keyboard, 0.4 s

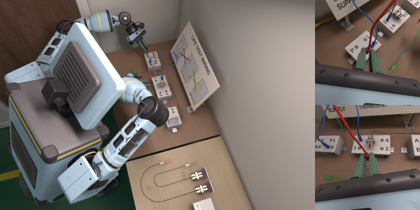R -11 1057 637, 69 62 38, 51 -4 -86, 11. L -27 1055 879, 57 70 -43, -63 3 -78, 10. Base. Camera 1169, 4 90 43, 100 -4 0

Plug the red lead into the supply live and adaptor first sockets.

R> d5 f6 w15 i3 e2 l1 x11 L> d11 f5 s6 k3 q1 l1 x10
